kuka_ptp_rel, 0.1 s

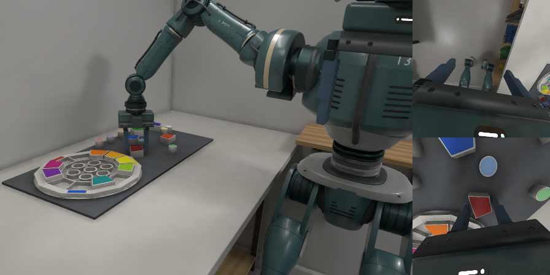R joints 22 121 -86 96 134 -36 85, 117 -644 818, 0 2 -100, -74 67 1, 50. L joints 122 16 -100 76 -60 97 -121, 478 51 1126, 0 0 -100, 0 -100 0, 110. Torso joints 355. Base. Camera 874 62 1215, -82 -48 -32, -52 85 7

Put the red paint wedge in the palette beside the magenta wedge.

R: PTP_REL {A1 0.21, A2 0.01, A3 -0.20, A4 0.01, A5 0.09, A6 0.17, A7 -0.15}
R: GRIP(12.0)
L: PTP_REL {A1 -0.01, A2 -0.08, A3 -0.01, A4 -0.10, A5 0.00, A6 0.02, A7 -0.02}
